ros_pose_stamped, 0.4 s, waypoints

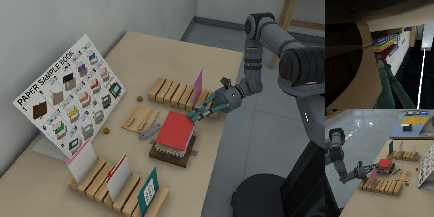R 496 26 89, 77 64 -8, -57 61 -55, 10. Base. Camera 514 709 832, 9 -69 -72, -99 -13 0
pose: {position: {x: 0.4960, y: 0.0257, z: 0.0888}, orientation: {x: -0.438, y: 0.590, z: 0.038, w: 0.677}}
gripper: {position: 0.0098}
base: {forward: 0.0000, left: 0.0000, turn_left: 0.000}

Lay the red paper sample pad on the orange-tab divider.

pose: {position: {x: 0.4963, y: 0.0256, z: 0.0927}, orientation: {x: -0.437, y: 0.589, z: 0.039, w: 0.678}}
gripper: {position: 0.0056}
